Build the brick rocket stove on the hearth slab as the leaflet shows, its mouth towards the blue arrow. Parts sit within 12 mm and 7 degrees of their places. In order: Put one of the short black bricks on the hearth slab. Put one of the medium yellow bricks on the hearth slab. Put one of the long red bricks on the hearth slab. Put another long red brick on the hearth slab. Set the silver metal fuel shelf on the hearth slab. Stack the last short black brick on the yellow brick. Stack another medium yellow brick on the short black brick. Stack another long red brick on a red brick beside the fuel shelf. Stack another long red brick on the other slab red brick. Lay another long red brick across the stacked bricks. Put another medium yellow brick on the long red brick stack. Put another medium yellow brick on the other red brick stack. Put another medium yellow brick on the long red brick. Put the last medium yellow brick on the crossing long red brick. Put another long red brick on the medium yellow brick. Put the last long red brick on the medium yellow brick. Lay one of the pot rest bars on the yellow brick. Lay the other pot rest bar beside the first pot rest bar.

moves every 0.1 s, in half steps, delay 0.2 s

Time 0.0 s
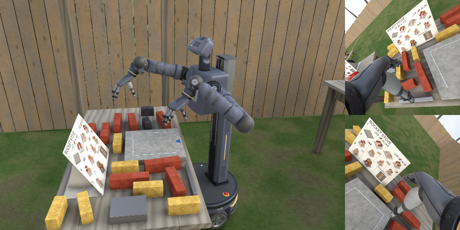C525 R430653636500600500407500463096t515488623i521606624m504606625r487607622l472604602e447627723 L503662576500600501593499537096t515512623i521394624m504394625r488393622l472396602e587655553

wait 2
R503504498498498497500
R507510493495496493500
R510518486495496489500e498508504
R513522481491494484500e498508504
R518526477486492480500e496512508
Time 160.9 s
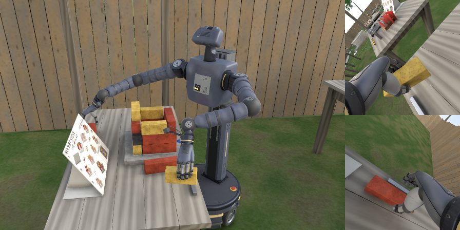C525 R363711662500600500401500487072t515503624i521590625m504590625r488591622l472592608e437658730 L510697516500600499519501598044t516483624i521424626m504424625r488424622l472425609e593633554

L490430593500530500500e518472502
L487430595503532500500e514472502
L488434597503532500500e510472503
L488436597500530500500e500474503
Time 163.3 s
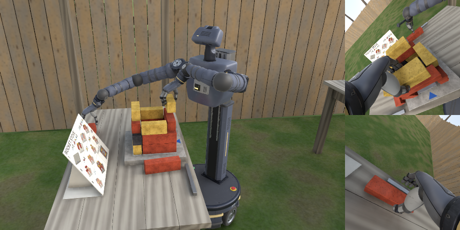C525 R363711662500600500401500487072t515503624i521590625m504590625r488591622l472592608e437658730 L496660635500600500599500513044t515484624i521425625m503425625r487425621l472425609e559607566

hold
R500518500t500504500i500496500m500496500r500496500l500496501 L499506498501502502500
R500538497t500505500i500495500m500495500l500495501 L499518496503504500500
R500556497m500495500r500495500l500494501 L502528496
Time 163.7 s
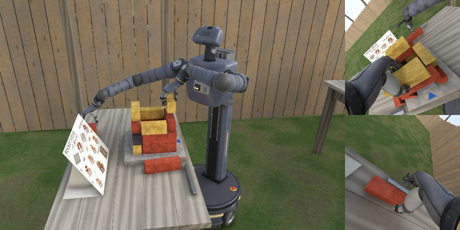C525 R363712662500600500401500487072t515503624i521590625m504590626r488591622l472592608e437658730 L496661635500600500599500513044t514484624i521425625m503425625r487425621l472425609e559607566

R502560499t500504500i500495500m500495500r500495500l500495500 L502530499
R503550500t500504500i500495500m500495500r500495500l500495500 L501524502
R501534502t500504500i500495500m500495500r500495500l500496500 L501514502
R501516502t500504500i500495500m500495500r500495500l500495500 L501504502
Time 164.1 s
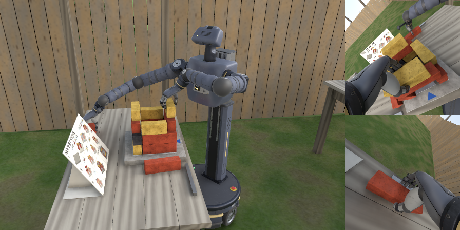C525 R363723662500600500401500487060t515509624i521584625m504584626r488585622l473584609e438662728 L496668634500600501599500511044t514484624i521425625m503425625r487425621l472425609e559612565

Rt500504500i500495500m500495500r500495500l500495500
Rt500504500i500495500m500495500r500495500l500496500
Rt500504500i499500500m500500499r500495500l500496500
Rt500504500i500501500r500500499l500495500
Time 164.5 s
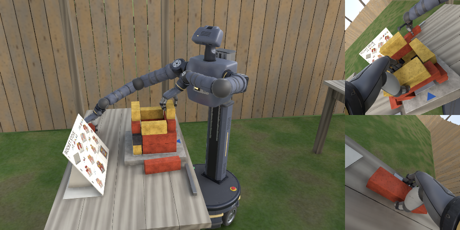C525 R363727662500600500401500487050t515513624i521578626m504579626r488579622l473578609e439664727 L495670635500600501599500511044t514484624i521425625m503425625r487425621l472425609e558614565

Rt500504499i500497499m500498499r500499500l500501500
R503498500t501516497i500490498m500494499r500498499l500499500
Rt502527494i499484498m500490499r500496500
Rt502530492i499483497m500490498r500495499
Rt502531492i499483497m500490498l500497500
Ri500482497m500489498
R503498500500502500500t503531492
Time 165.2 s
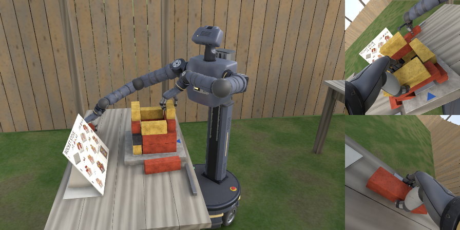C525 R363727662500600500401500487044t515517624i521576625m504577625r487577621l472577609e439664727 L495670635500600501599500511044t514484624i521425625m503425625r487425621l472425609e558614565

L503494500
R503498500
hold
L503494500
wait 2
R503480500500496500500 L503498500t499483497i500509498m501506498r500502500
R504460502500488500500 Lt501500500i500501500m500501500r500501500l500501500
R507428503498480501500e492464533 Lt500501500i500498500m500498500r500498500l500498500
R515400504498476501500 L506492501t500502500i500497500m500497500r500497500l500497500e503488500
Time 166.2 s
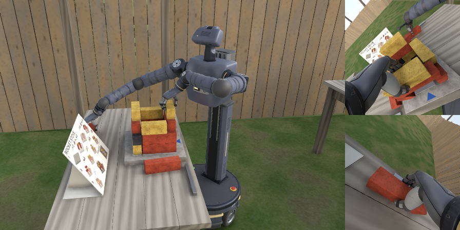C525 R364726662501600501401501485044t517517624i521576626m504576626r487576621l472576609e439664727 L495670634500600501599500511045t514485624i521425625m504425625r487425621l472425609e558614565

R529376509500470503500 L507474500500502500500t500502500i500496500m500496500r500495500l500495500
R542374514498468501500t499531491i499482496l500498500 L505452497500506500500t500507500i500493500m500492500r500492500l500492500
R552382517500466500500 L501426492500518500500t500512500i500487500m500487500r500487500l500485499
R559392517500466500500 L501410484500530500500t500509500i500490500m500490500r500490500l500488499
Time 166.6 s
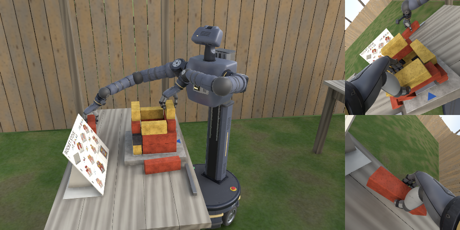C525 R367707663500600500406500466044t517517625i521577626m504576626r487576621l473575609e438656736 L495666634500600501600500510052t515488625i521421625m504421625r487421621l472421609e559612565

R565394515500466500500 L497408465498536501500t500504500
R572396515500466500500 L496420444498536501500
R578402513499464498500 L493456419500536500500
R581408513499466498500 L490494404501538502500
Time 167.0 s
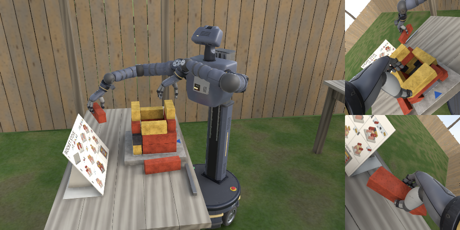C525 R380687667500600501417500444044t516517625i521576626m504576626r487576621l472575609e440646749 L494648629501600500599499488072t515497625i521410625m504410625r487410621l472408608e568607563

R586414510500466500500 L488528401498538501500
R588416506500466500500 L488548405498538501500
R592420505499466498500t498531491m501489496 L489562412498538501500
R596424503499466498500 L491568418498538501500
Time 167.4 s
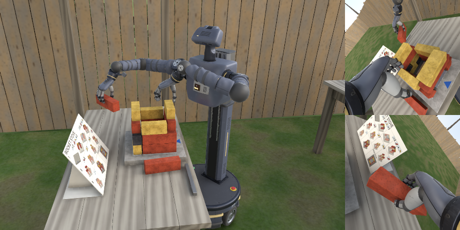C525 R397670670500600501434500425044t516517625i521576626m504576626r487576621l472575609e445637759 L491648609501600501592499461072t514497625i521410625m504410625r487410621l472408608e578616557

R599428498499466498500e508486511 L492574424498538501500e505552497
R600432492499466498500e509488513 L492578427498540501500
R602440488499466498500e503492505 L493582431497540502500
R603444485499466498500e497500495 L494588440497538502500
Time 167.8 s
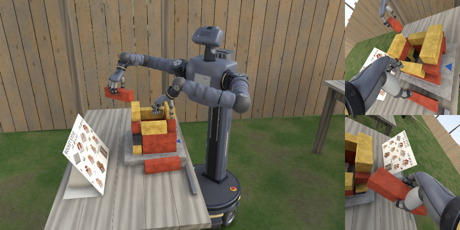C525 R417657670500600501455501411044t516517625i521576626m504576625r487576621l472575609e449631765 L489663592501600501578500437072t515497625i521410625m504410625r487410621l472408608e581630555

R605450481500466500500 L494592447498538501500
R606454476500466500500 L495594452498538501500
R607462470499466498500 L496598461498538501500
R605468464499466498500 L498600470498538501500
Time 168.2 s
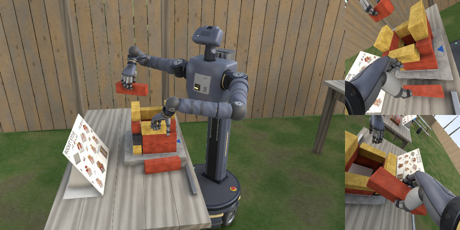C525 R439647667499600501479501402044t516517625i521576626m504576625r487576621l472575609e448631764 L487682580500600501557500418072t515497625i521410625m504410625r487410621l472408608e578640556

R598480462499468498500e456516425 L498594480498536501500
R586492463499472498500 L500584486498532501500
R561506471500478497500 L501564492498524501500e470520517
R536512482499484498500 L500544497498516501500
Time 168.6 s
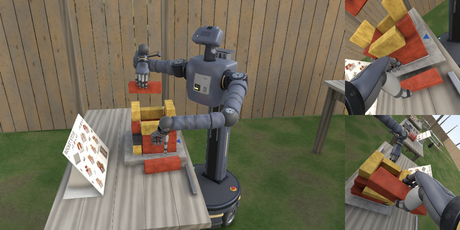C525 R460644660499600500503500400044t515517625i521576626m504576625r487576621l472575609e441635752 L486703574500600501533501406072t515497625i521410625m504410625r487410621l472408608e569651560

R517508493 L500522500497508500500
hold
L503498500
Rt498532491r501497500l501498500
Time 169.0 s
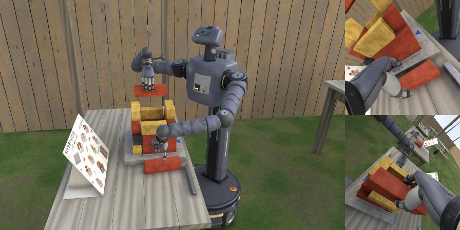C525 R467647657500600500513500401044t515517625i521576626m504576625r487576621l472575609e438637746 L486712573500600500523500403072t515497625i521410625m504410625r487410621l472408608e564654563

hold
hold
R503492500
hold
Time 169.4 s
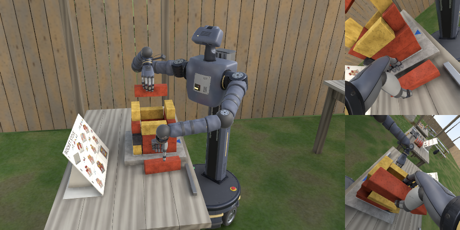C525 R467647657500600500512500401044t515517625i521576626m504576625r488576622l473575609e438637746 L486712573500600500523500403072t515497625i521410625m504410625r487410621l472408608e564654563

hold
R503490500
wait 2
R505504504501498502500 L500518503t500496500i500505500m500505500r500505500l500505501
R506518505 L501538504501502502500
R505542504 L501556504i500505500m500505500r500505500l500506501
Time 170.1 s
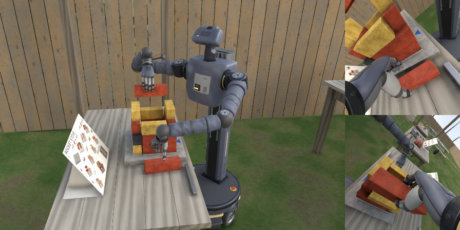C525 R467647657500600500513500401044t515517625i521576626m504576625r488576622l473575609e438637746 L486712573500600500523500403072t515497625i521410625m504410625r487410621l472408608e564654563

R501562502 L501558502t500497500i500505500m500505500r500505500l500505500
R501574502 L501550502t500497500i500505500m500505500r500505500l500505500
R501570502 L503532500t500497500i500505500m500505500r500505500l500504500
R504548502 L501514502t500496500i500505500m500505500r500505500l500504500
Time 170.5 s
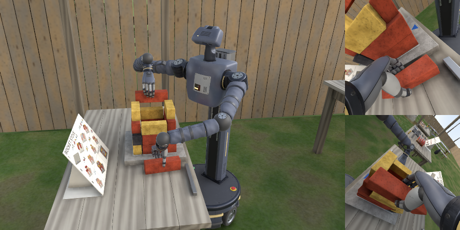C525 R468659657500600501513501401044t515517625i521576626m504576625r488576622l473575609e440638751 L486723573500600501522501403061t515493625i521417625m504417625r487417621l473416609e563660566

R504520502 Lt500496500i500505500m500505500r500505500l500504500
R503500500 Lt500496500i500505500m500505500r500505500l500504500
Lt500496500i500501500m500501500r500505500l500504500
Lt500495500i500499500r501500500l500504500
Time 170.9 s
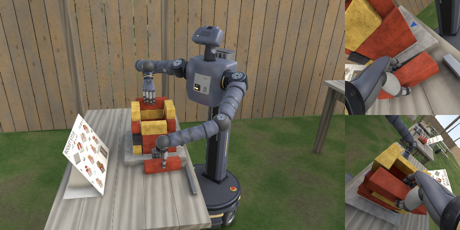C525 R468669658500600500513500401044t515517625i521576626m504576625r488576622l473575609e443639756 L486726574500600500522501403051t515488625i521423626m504422626r487422621l473421609e562662567

L503500498t500495500i500499500r500499500l500504500
Rt499532491i500483496r500496500l499498500 Lt501490499i500507499m500505499r500502500l499500500
Lt502479496i500514498m501509498r500504499l500501500
Lt503469492i500518496m501511497r500505499l500502500
Lr500506499
R502500499t499524494i500487497m500492497l500498500 L502496499t503469492i499519496m500512497r500505499
